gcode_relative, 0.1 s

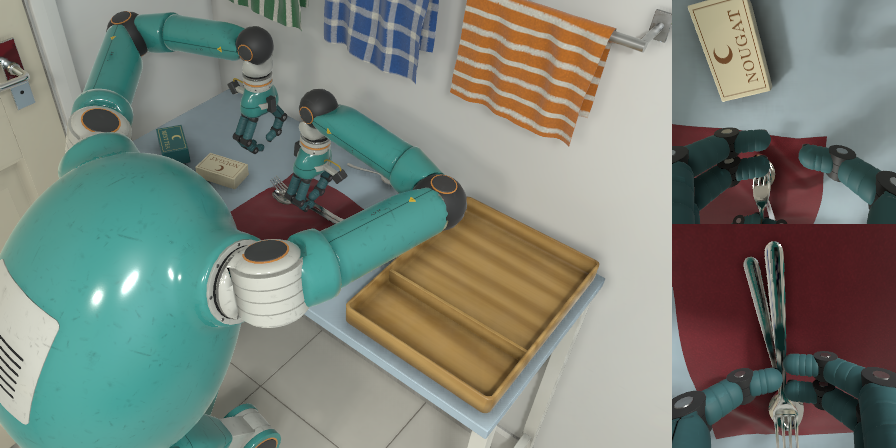R 422 34 35, -5 8 -100, -99 -10 5, 1, tips 0 -10 130, 12 8 131, -12 7 131. L 436 193 92, 0 -1 -100, 100 7 0, 21, tips 0 20 130, 12 -18 130, -12 -18 130. Base. Camera -295 -759 966, 52 52 -68, 71 -70 1

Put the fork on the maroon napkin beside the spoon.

T1 G91 G1 X-0.3 Y-0.9 Z-3.1 A0.3 B-0.3 C0.2 S0.0
T2 G91 G1 X0.0 Y0.0 Z0.0 A0.0 B0.0 C0.0 S21.3
